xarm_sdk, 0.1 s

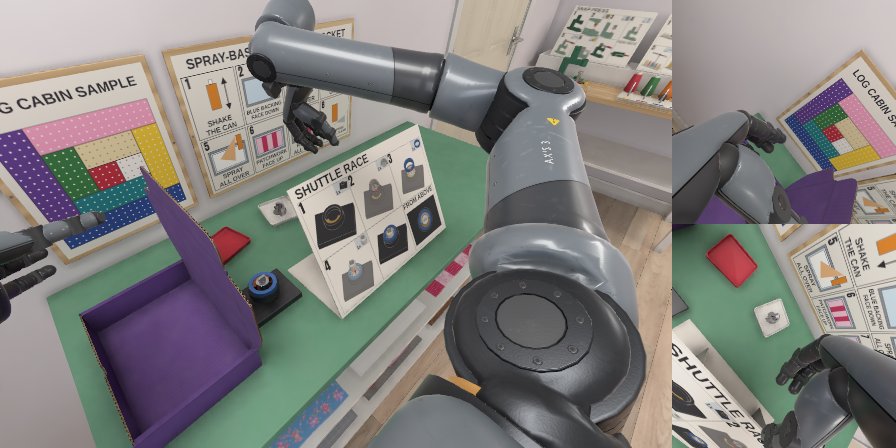R 554 -445 307, -44 -42 -79, 87 1 -49, 45, tips 17 16 123, 26 77 125, 6 77 124, -15 78 121. L 531 -6 350, 53 -78 -32, -66 -62 43, 96, tips 17 13 122, 29 -106 123, 6 -107 125, -18 -107 121. Base. Camera 111 -58 604, 54 -52 -66, -69 -72 0
right.set_servo_cartesian([554.1, -444.9, 306.7, -148.3, 21.5, 103.2])
right.set_gripper_position(396)
right.move_thumb(17.0, 16.0, 123.4)
right.move_index(26.3, 77.1, 124.9)
right.move_middle(5.6, 77.5, 124.2)
right.move_ring(-15.4, 77.9, 121.2)
left.set_servo_cartesian([530.7, -5.6, 349.6, 127.2, -57.7, 1.7])
left.set_gripper_position(850)
left.move_thumb(16.9, 12.6, 122.0)
left.move_index(29.1, -106.0, 123.5)
left.move_middle(5.6, -106.9, 124.6)
left.move_ring(-18.0, -107.0, 121.0)
base.move(0.0, 0.0, 0.0)

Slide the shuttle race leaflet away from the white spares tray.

right.set_servo_cartesian([550.8, -447.2, 302.5, -148.3, 21.5, 103.2])
right.set_gripper_position(397)
right.move_thumb(16.6, 15.1, 123.7)
right.move_index(26.5, 77.3, 124.9)
right.move_middle(5.6, 77.0, 124.4)
right.move_ring(-15.5, 77.7, 121.2)
left.set_servo_cartesian([530.7, -5.6, 349.5, 127.2, -57.7, 1.7])
